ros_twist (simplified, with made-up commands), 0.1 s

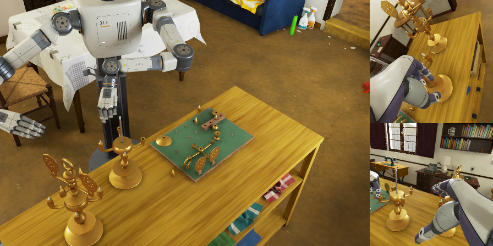R 550 -425 1179, 2 69 -72, 79 44 44, 96, tips 15 -12 123, 21 106 124, 4 106 125, -13 107 122, -28 104 102. L 480 -145 1090, 1 -2 -100, -90 43 -1, 16, tips 15 -25 124, 15 -68 125, 7 -44 74, -10 -40 66, -21 -39 59. Base. Camera 1721 -324 2156, -68 31 -66, 38 93 4

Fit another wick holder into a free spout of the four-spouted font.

right_twist: {linear: {x: 0.000, y: 0.000, z: 0.000}, angular: {x: 0.00, y: 0.00, z: 0.00}}
right_gripper: {position: 0.096}
right_thumb: {thumb_x: 0.000, thumb_y: 0.000, thumb_z: 0.000}
right_index: {index_x: 0.000, index_y: 0.000, index_z: 0.000}
right_middle: {middle_x: 0.000, middle_y: 0.000, middle_z: 0.000}
right_ring: {ring_x: 0.000, ring_y: 0.000, ring_z: 0.000}
right_little: {little_x: 0.000, little_y: 0.000, little_z: 0.000}
left_twist: {linear: {x: -0.152, y: 0.152, z: -0.055}, angular: {x: 0.06, y: -0.01, z: 0.39}}
left_gripper: {position: 0.016}
left_thumb: {thumb_x: 0.000, thumb_y: 0.000, thumb_z: 0.000}
left_index: {index_x: 0.000, index_y: 0.000, index_z: 0.000}
left_middle: {middle_x: 0.000, middle_y: 0.000, middle_z: 0.000}
left_ring: {ring_x: 0.000, ring_y: 0.000, ring_z: 0.000}
left_little: {little_x: 0.000, little_y: 0.000, little_z: 0.000}
cmd_vel: {linear: {x: 0.000, y: 0.000}, angular: {z: 0.00}}
